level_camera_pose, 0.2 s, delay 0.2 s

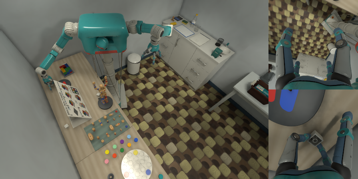R -855 1285 863, 0 100 0, -94 0 -35, 25, tips 0 -18 122, 89 0 115, 0 21 123, -91 0 113. L 183 722 778, 0 100 0, -99 0 -16, 126, tips 0 73 123, 73 0 123, 0 -73 123, -73 0 123. Base. Camera 1321, 6 84 54, 100 -7 0
R286821466500600500406500465025t500500500i500500500m500500500r500500500 L546681445500600500401500484126t500500500i500500500m500500500r500500500 B500500500

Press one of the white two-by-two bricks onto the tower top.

R279811470500600501406500465010t500525484i496500504m500464475r509500506
